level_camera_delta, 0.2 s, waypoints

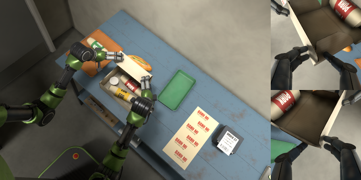R 147 994 476, 9 35 93, -40 -85 35, 41, tips 0 -30 146, 12 28 147, -12 28 147. L -8 994 618, 92 35 17, -39 84 37, 37, tips 0 27 145, 12 -29 146, -12 -24 146. Base. Camera 2071, 7 92 40, 100 -8 0

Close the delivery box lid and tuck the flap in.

R500501500500500500499t500500500i500499499m500500499 L500500500500500500483t500496499i500505499m500501500 B500500500
